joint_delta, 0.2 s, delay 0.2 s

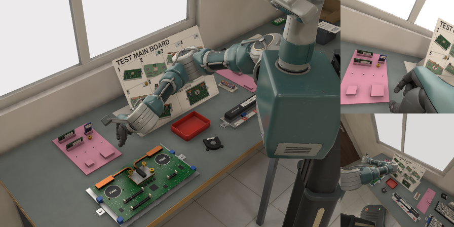R joints 55 40 -77 111 23 -114 136, 518 -176 893, 26 -1 -97, 30 -95 9, 9, tips 15 30 124, 15 63 126, 6 44 74, -10 41 65, -21 39 59. Torso joints 732. Base. Camera 312 808 1802, 3 -78 -63, -100 -3 0

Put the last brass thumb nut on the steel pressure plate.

R529427605206545518551501t500500500i500500500m500500500r500500499l500500500 B500500500
